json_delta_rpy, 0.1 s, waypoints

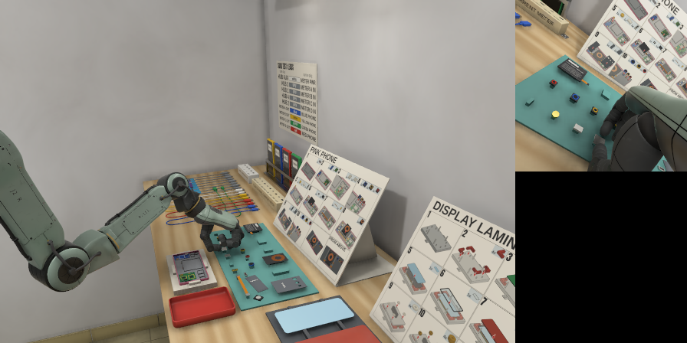R 475 408 11, 3 1 -100, 97 24 3, 6, tips 22 39 129, 24 74 131, 8 52 90, -13 48 80. Camera 619 -724 603, -3 96 -29, 100 1 -5

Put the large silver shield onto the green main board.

{"arm": {"position": {"x": 0.0, "y": -0.1, "z": 0.1}, "rotation": {"roll": 0.3, "pitch": 0.3, "yaw": 0.0}, "grip": 0.00, "thumb": {"thumb_x": 0.0, "thumb_y": 5.5, "thumb_z": 0.0}, "index": {"index_x": 0.5, "index_y": -3.5, "index_z": 0.0}, "middle": {"middle_x": 0.0, "middle_y": -0.2, "middle_z": -0.8}, "ring": {"ring_x": 0.0, "ring_y": 0.0, "ring_z": 0.1}}}
